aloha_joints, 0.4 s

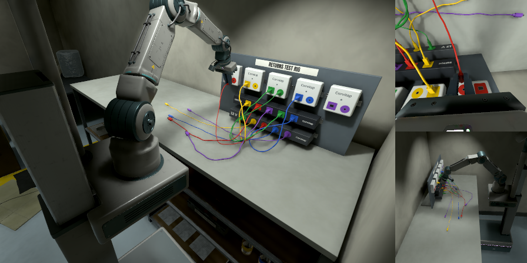R joints -29 39 -20 81 11 38 6, 716 166 225, 42 1 -91, -4 100 0, 12. Torso joints 594. Base. Camera -162 -503 551, 60 62 -51, 72 -69 2
[-0.509, 0.677, -0.357, 1.422, 0.198, 0.658, 0.104, 0.10, 0.594, 0.000, 0.000, 0.000]

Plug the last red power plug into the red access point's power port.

[-0.496, 0.727, -0.359, 1.317, 0.195, 0.706, 0.113, 0.00, 0.594, 0.000, 0.000, 0.000]
